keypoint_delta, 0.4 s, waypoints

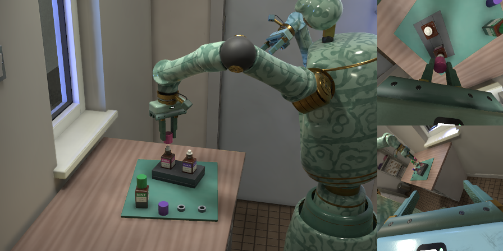R 315 565 1903, -69 51 -52, -36 39 85, 110. L -56 693 1400, 0 100 1, -85 1 -53, 28. Base. Camera 849, 1 43 91, 100 -1 0

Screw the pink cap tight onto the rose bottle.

R500500500 L500518498523500515477500485 B500500500
